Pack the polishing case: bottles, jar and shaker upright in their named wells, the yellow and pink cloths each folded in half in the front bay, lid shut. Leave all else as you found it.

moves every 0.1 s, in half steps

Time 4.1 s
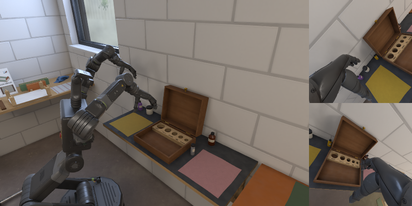C527 R486635497500600500590500543096t515488623i521606624m504606625r487607622l472604602e428608419 L452617575500600500410500457096t515512623i521394624m504394625r487393622l472396602e382602619

R497498501 L497498501
Lm500502500
Li498500500m500519499r500511501l500502501
Li496500500m500544485r500542494l502524507
Li495500500m501554462r502563467l506554496
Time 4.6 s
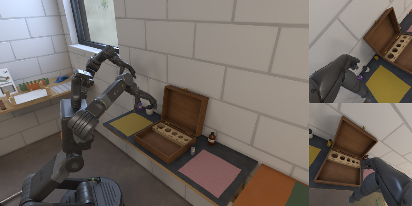C527 R486635497500600500590500543096t515488623i521606624m504606625r487607622l472604602e428608419 L453617575500600500410500457085t515512623i518395624m504429617r487424619l473412608e382602619

Lm502540457r503550448l507560468
Li498500500m502516470l505537455
Lm501504488l501510466
Lm500501494l500500486
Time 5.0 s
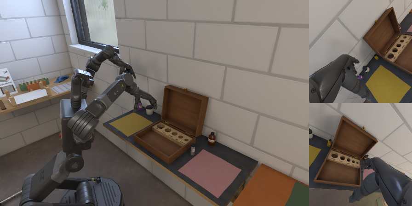C527 R486635497500600500590500543096t515488623i521606624m504606625r487607622l472604602e428608419 L453617575500600500410500457072t515512623i515395624m506456578r490461571l478462564e382602619

Lm500500495r500499495l500499494
Rm500498500
Ri498500500m500481499r500489501l500498501 Lr500500498
Ri496500500m500456485r500458494l502476507 Lr500500499
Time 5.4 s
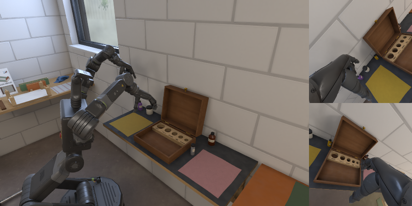C527 R486635497500600500590500543096t515488623i520606624m504593625r487599622l472602604e428608419 L453617575500600500410500457072t515512623i515394624m506456574r490460567l479461560e382602619

Ri495500500m502446462r502437467l506446496
Rm502460457r503451448l507440468
Ri498500500m502483470l505463455
Rl501490466
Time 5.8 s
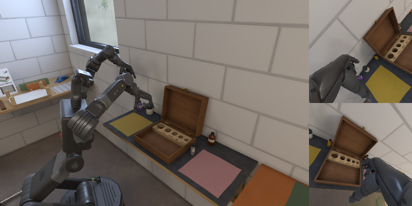C527 R486635497500600500590500543071t515488623i516605624m506543580r490540572l479538570e428608419 L453617575500600500410500457072t515512623i515394624m506456574r490460566l479461560e382602619

Rm500499494l500500486
Rm500500495r500500495l500501494
B500498501
B500492504
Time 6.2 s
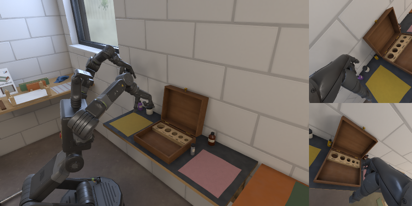C527 R486635497500600500590500543072t515488623i515606624m506543574r490540567l479539560e428608419 L452617576500600500410500457072t515512623i515394624m506456574r490460566l479461560e382602619

B501483508
B501474511
B502465515
B502458518
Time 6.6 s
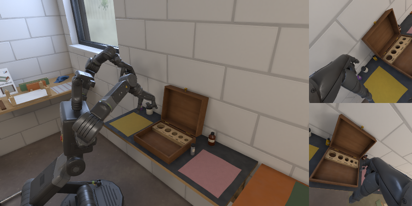C527 R492635492500600500589500546072t515488623i515606624m506543574r490540566l479539560e435608412 L456617569500600500411500454072t515512623i515394624m506456574r490460566l479461560e384602611

B503450522
B503446524
B504441526
B504437528
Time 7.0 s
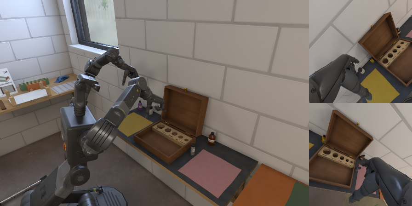C527 R502635482500600500586500551072t515488623i515606624m506543574r490540566l479539560e453608399 L462617557500600500414500448072t515512623i515394624m506456574r490460566l479461560e388602593

B505434529
B505432530
B505432530
B504434529
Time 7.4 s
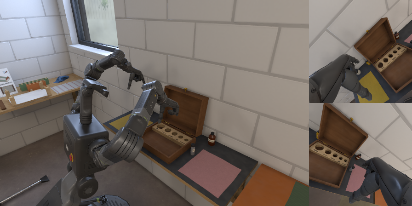C527 R521635469500600500580500559072t515488623i515606624m506543574r490540566l479539560e477608383 L474617539500600500420500441072t515512623i515394624m506456574r490460566l479461560e395602571

B504436528
B504438527
B503442526
B503448523
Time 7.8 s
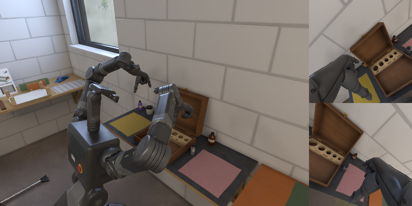C527 R537635459500600500576500565072t515488623i515606624m506543574r490540566l479539560e499608371 L484617526500600500424500435072t515512623i515394624m506456574r490460566l479461560e404602552

B503454520
B502462517
B501470514
B501478510
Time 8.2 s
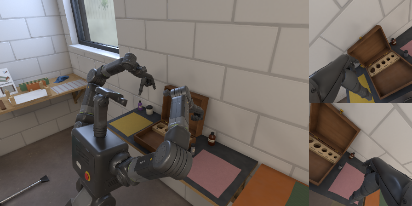C527 R546635455499600500573500569072t515488623i515606624m506543574r490540566l479539560e514607364 L491617519500600500427500431072t515512623i515394624m506456574r490460566l479461560e409602540

B501486506
hold
hold
hold
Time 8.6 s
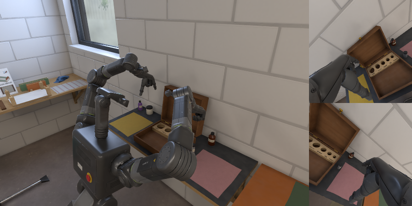C527 R548635454500600500572500569072t515488623i515606624m506543574r490540566l479539560e518607362 L492617518500600500428500431072t515512623i515394624m506456574r490460566l479461560e411602537

hold
hold
hold
hold
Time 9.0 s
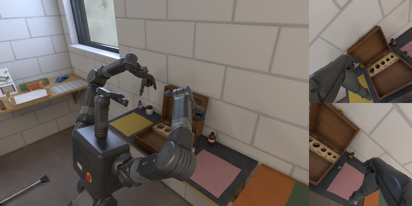C527 R548635454500600500572500569072t515488623i515606624m506543574r490540566l479539560e518608362 L492617518500600500428500431072t515512623i515394624m506456574r490460566l479461560e411602537

R499496496500502500500 L495498502
R504494489502504501500
R514494480506506500500
R520494469508510501500e494516475
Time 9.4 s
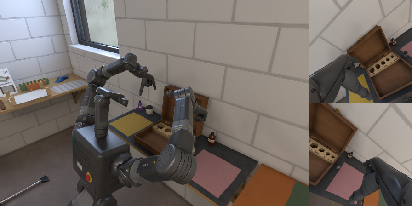C527 R549635452499600502574499567072t515488623i515606624m506543574r490540566l479539560e518609360 L491617518500600500428500431072t515512623i515394624m506456574r490460566l479461560e411602537

R525494460508512503500e490518469
R529494455509514503500e491524467
R533498450511516504500e497536463
R537502445513516505500e496542458
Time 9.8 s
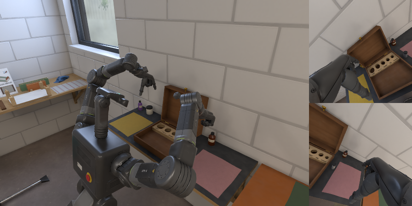C527 R556634442497599510581497559072t515488623i515606624m506543574r490540566l479539560e517615353 L491617518500600500428500431072t515512623i515394624m506456574r490460566l479461560e411602537

R538506442514516507500e497548456
R539512440516516508500e499554457
R538520442516516510500e504560461
R536528447517516511500e507566464
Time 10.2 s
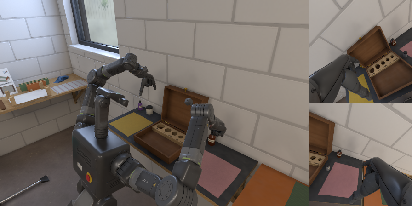C527 R564638431492597522587496549072t515488623i515606624m506543574r490540566l479539560e517625345 L491617518500600500428500431072t515512623i515394624m506456574r490460566l479461560e411602537

R535536455517514513500e513572471
R534542466516510514500e517576476
R532548478515506516500
R529552491515504516500e529574496
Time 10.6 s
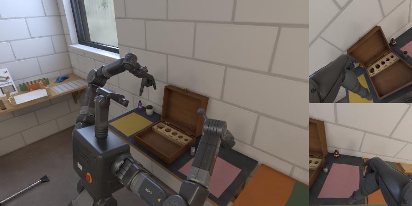C527 R571647425484592535590499543072t515488623i515606624m506543574r490540566l479539560e520640340 L491617518500600500428500431072t515512623i515394624m506456574r490460566l479461560e411602537

R524554509513500516500e535576504
R519552524512496515500e539572514
R513550541508492514500e547566528
R508544554505490510500e549554535
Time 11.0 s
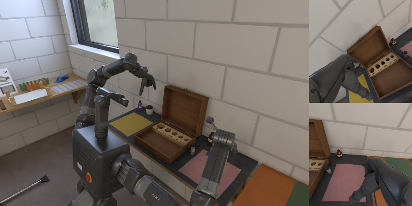C527 R575657430473587541588505546072t515488623i515606624m506543574r490540566l479539560e528655343 L491617518500600500428500431072t515512623i515394624m506456574r490460566l479461560e411602537

R501538568504488508500e551546546
R493528576501486504500e551534553 Le501498498
R487522583497482501500e551520557
R482512589494480498500e551506565
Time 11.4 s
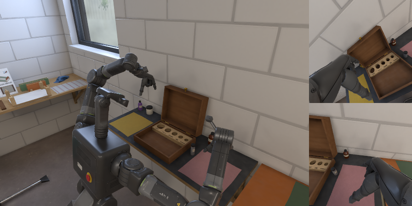C527 R574663443467586539584508554072t515488623i515606624m506543574r490540566l479539560e538662353 L491617518500600500428500431072t515512623i515394624m506456574r490460566l479461560e411602537

R476508594491480497500e550496572
R475500587490484492500e541486564
R470494581490484488500e534472564
R471486574488486485500e529464562
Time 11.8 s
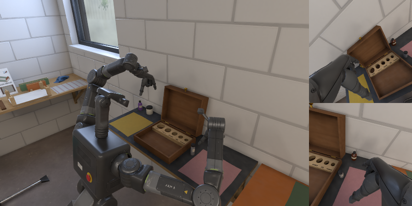C527 R569664462468591527576508565072t515488623i515606624m506543574r490540566l479539560e547660367 L491617518500600500428500431072t515512623i515394624m506456574r490460566l479461560e411602537

R470484566485488484500e523454560
R472484558485490482500e518456556
R474480552486490480500e513450552
R477480545486492480500e509452546
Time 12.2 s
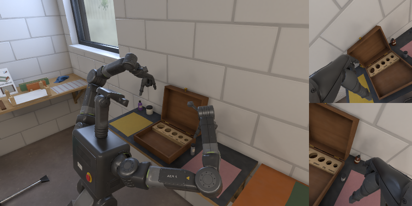C527 R565661474478596515572506570072t515488623i515606624m506543574r490540566l479539560e551650378 L491617518500600500428500431072t515512623i515394624m506456574r490460566l479461560e411602537

R482480538486496480500e500448540
R485478531486498480500e497446537
R487482523488498481500e495454530
R489480517489498483500e494460523
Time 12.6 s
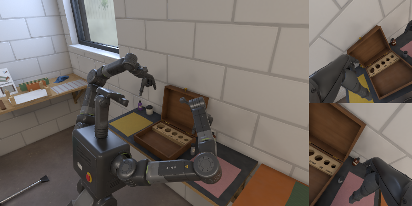C527 R563658479489599506571503570072t515488623i515606624m506543574r490540566l479539560e551640385 L491617518500600500428500431072t515512623i515394624m506456574r490460566l479461560e411602537

R491482514493500485500e492464516
R495486509492500486500e493470514
R495486509495500490500e493476512
R496488505496500494500
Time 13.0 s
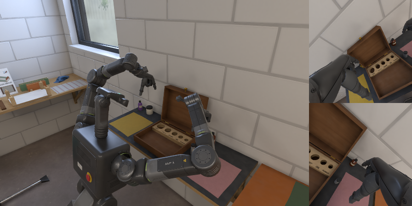C527 R563655481499600501571500570072t515488623i515606624m506543574r490540566l479539560e549634388 L491617518500600500428500431072t515512623i515394624m506456574r490460566l479461560e411602537

R495494502497500497500
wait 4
R496496501
hold
hold
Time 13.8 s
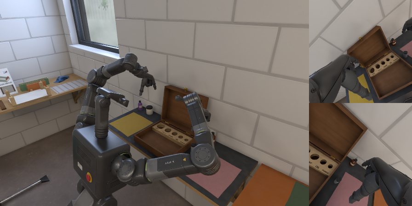C527 R562655481500600500571500570072t515488623i515606624m506543574r490540566l479539560e549633389 L491617518500600500428500431072t515512623i515394624m506456574r490460566l479461560e411602537

R496496501
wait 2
R505504508t500503501i500497501 L498510512t500497501i500503501
R513510516t500509502i500492502 L501524526t500491502i500508502
R521518523t500511501i500489501 L505546551498500499500t500489501i500511501
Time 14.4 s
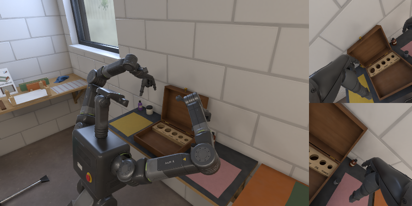C527 R563655482500600500571500570069t515489624i515604624m506543574r490540566l479539560e549633391 L491618519500600500428500431069t515511624i515396624m506456574r490460566l479461560e411603539

R524518528t500512500i500487500 L509562569t500488500i500512500
R525520530t500510500i500489500 L509574580499500497500t500490500i500511500
R526518529t500511500i500488500 L508576582499498497500t500489500i500512500e479548546
R526520527t500513500i500487500 L506576581t500487500i500513500e479548541
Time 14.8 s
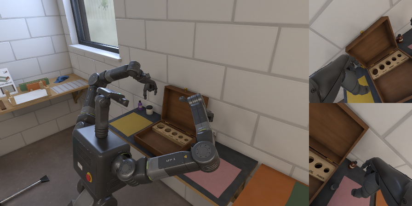C527 R569660488499600499571501570044t515506625i515586626m506543574r490540566l479539560e550635395 L494633535501600499428500431044t515494625i515414626m506456574r490460566l479461560e407613548

R525518526t500511500i500488500 L508576582t500489500i500512500e484550539
R525522526t500510500i500495500 L511578581499500497500t500490500i500510500e484552537
R526520529t500498500 L510578583t500492500i500505500
R526520527t500503499i500494499r500501499l500500499 L508578582499500497500t500501500
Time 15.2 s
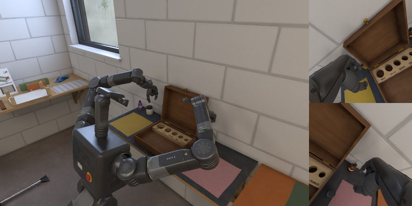C527 R575665494499600499571501570027t515517625i515576625m506543574r490540566l479539560e551636400 L497649552502600498428500430024t515481625i516427625m506456574r490460566l479461560e404622555

R526520527t500501500i500498500r500501500 L510578583t500495499i500509499m500500499r500499499l500500498
R528520527t500505500 L510578583499498497500t500497500i500502500m500500501r500499500l501500500
R528520527503500499500t500505500i500496500r499500500 L511576581t500493499i500505499m500501500r500500499l500500499
R526520527t500502500i499500500r500499500l501500501e500504528 L508574582t500499500i500497500m500500501r500500501l500500501e498542516
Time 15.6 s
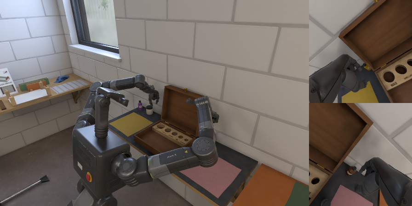C527 R581669499499600500571501570023t515520624i516572625m506543574r490541566l478539559e552638405 L499665568503600497429500430018t515477624i516432625m506457574r490459566l479461559e402633561

R526520527 L509572576501500498500e500536513
R526518527 L506558553499500497500
R526520527 L504546531
R526518527 L500530511
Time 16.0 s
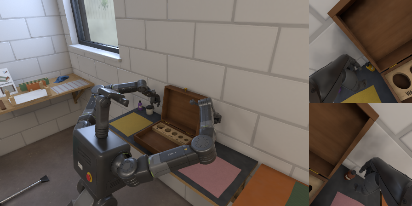C527 R586673505500600500571500570022t515521624i515573625m506543574r490540566l479539560e552640411 L501677580503600496429499430019t515477624i516430625m506456574r490460566l479461560e402639563

R526520527501502498500 L499518502
R526520527 L499506497
R525520526 L499500497
R519524518
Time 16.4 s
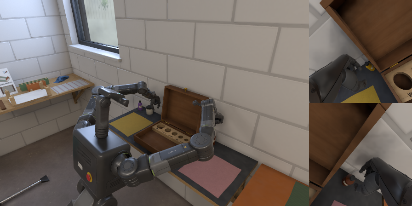C527 R591678510500600500571500570022t515521624i515573625m506543574r490540566l479539560e552642418 L501681581503600496429500430019t515477624i516429625m506456574r490460566l479461560e402641563

R511526510
R504522501
R500514500
R499506497
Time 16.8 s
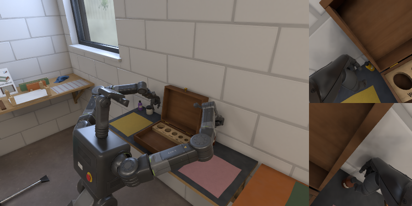C527 R594683512500600500571500570022t515521624i515573625m506543574r490540566l479539560e552644420 L501681581503600496429500430019t515477624i516429625m506456574r490460566l479461560e402641563

hold
hold
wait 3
L497496497
hold
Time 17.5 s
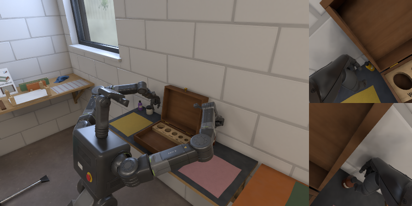C527 R594683512500600500572499570022t515521624i515573625m506543574r490540566l479539560e552645420 L501681581503600496429500430019t515477624i516429625m506456574r490460566l479461560e402641563

hold
L498496499
hold
R499498497
L506500502
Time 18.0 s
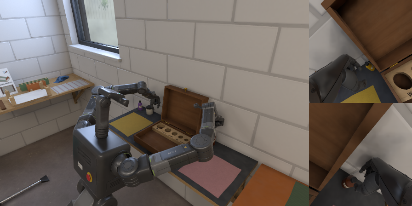C527 R594683512500600500572499570022t515521624i515573625m506543574r490540566l479539560e552645420 L501680581504600496429500430019t515477624i516429625m506456574r490460566l479461560e402641563

L517502506
L535508515
L557514525
L562526529
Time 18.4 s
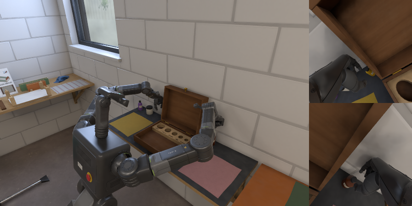C527 R594683512500600500572499570022t515521624i515573625m506543574r490540566l479539560e552645420 L509683585503600496429499430019t515477624i516429625m506456574r490460566l479461560e409642563

L551536525
L531540515e534514495
L512536507
L502530501
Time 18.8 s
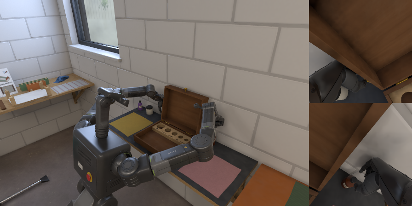C527 R594683512500600500572499570022t515521624i515573625m506543574r490540566l479539560e552644419 L515689588503600496429499430019t515477624i516429625m506456574r490460566l479461560e417644562

L497528497
L496520499
hold
L498500499
